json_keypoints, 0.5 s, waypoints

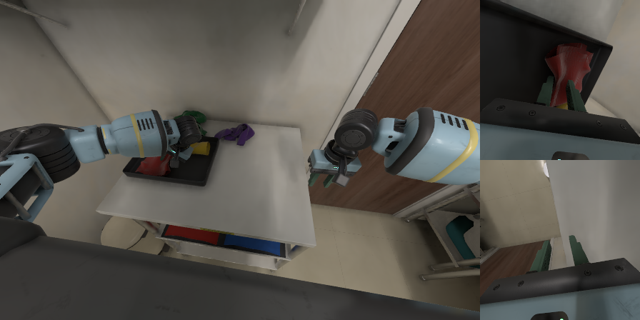R 481 -194 90, -1 0 -100, -4 100 1, 36. L 545 360 31, 0 62 -79, 1 79 62, 26. Base. Head 8 50. Camera 177 11 518, 64 9 -76, 15 -99 0
{"right": {"points": [482.1, -195.1, 209.8, 482.3, -222.5, 89.7, 480.4, -166.5, 89.9]}, "left": {"points": [545.0, 285.8, 125.2, 545.6, 378.0, 45.1, 545.3, 342.1, 16.8]}, "base": [0.0, 0.0, 0.000], "head": [0.146, 0.867]}

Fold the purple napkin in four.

{"right": {"points": [482.1, -195.1, 209.6, 482.3, -222.6, 89.5, 480.3, -166.6, 89.7]}, "left": {"points": [545.1, 284.7, 129.0, 545.8, 376.2, 48.1, 545.6, 339.9, 20.1]}, "base": [0.0, -0.1, 0.000]}
